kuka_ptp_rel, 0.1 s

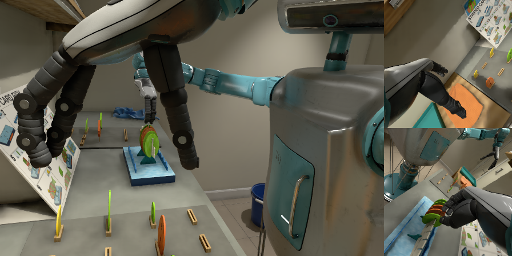R joints 97 58 -72 75 123 -99 -81, 504 -330 185, 0 3 -100, -26 96 3, 12, tips 15 33 125, 24 60 126, 6 61 125. L joints -14 113 58 124 95 -79 54, 450 288 317, 0 0 -100, -100 0 0, 96, tips 15 12 123, 21 -106 124, 4 -106 125. Torso joints 225. Base. Camera 404 482 399, -6 -96 -28, -99 4 9

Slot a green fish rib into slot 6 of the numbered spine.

R: PTP_REL {A1 0.21, A2 0.07, A3 0.16, A4 0.74, A5 0.04, A6 0.70, A7 1.57}
R: GRIP(22.0)
